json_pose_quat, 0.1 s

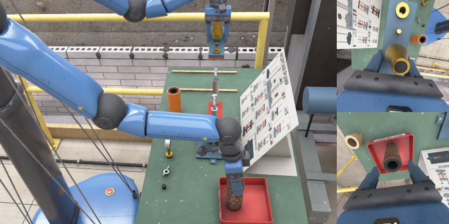R 660 -259 150, 17 -1 -99, 7 100 0, 80. L 647 267 329, -3 -25 -97, -99 12 0, 56. Base. Camera 521 -893 1048, -6 73 -68, 100 1 -8
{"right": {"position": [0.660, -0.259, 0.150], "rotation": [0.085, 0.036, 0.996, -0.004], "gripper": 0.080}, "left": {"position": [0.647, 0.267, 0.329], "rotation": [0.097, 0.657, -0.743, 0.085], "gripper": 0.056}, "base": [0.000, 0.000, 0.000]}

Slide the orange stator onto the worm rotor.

{"right": {"position": [0.650, -0.252, 0.165], "rotation": [0.084, 0.028, 0.996, -0.003]}, "left": {"position": [0.646, 0.267, 0.331], "rotation": [0.098, 0.656, -0.743, 0.087], "gripper": 0.041}}
